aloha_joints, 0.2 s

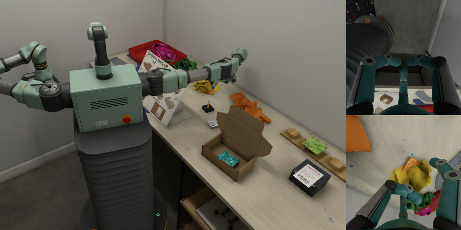R joints 82 88 -91 46 -97 104 49, 320 -730 71, 19 28 -94, 55 76 34, 94, tips 0 27 98, 59 35 147, -59 34 147. L joints 95 63 -80 133 -121 122 79, 359 272 169, 0 0 -100, 64 77 0, 14, tips 0 15 133, 13 -7 132, -13 -7 132. Torso joints 331. Base. Camera -942 31 984, 73 -26 -63, -31 -95 3
[1.656, 1.105, -1.398, 2.320, -2.106, 2.121, 1.383, 0.10, 0.000, 0.015, 0.133, 0.013, -0.007, 0.132, -0.013, -0.007, 0.132, 1.428, 1.540, -1.585, 0.808, -1.687, 1.811, 0.852, 0.66, 0.000, 0.027, 0.098, 0.059, 0.035, 0.147, -0.059, 0.034, 0.147, 0.331, 0.000, 0.000, 0.000]

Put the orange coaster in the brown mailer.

[1.657, 1.105, -1.398, 2.320, -2.106, 2.122, 1.384, 0.10, 0.000, 0.015, 0.132, 0.013, -0.007, 0.133, -0.014, -0.007, 0.133, 1.315, 1.491, -1.613, 0.778, -1.519, 1.668, 0.891, 0.66, 0.000, 0.027, 0.098, 0.060, 0.035, 0.147, -0.060, 0.034, 0.146, 0.331, 0.000, 0.000, 0.000]
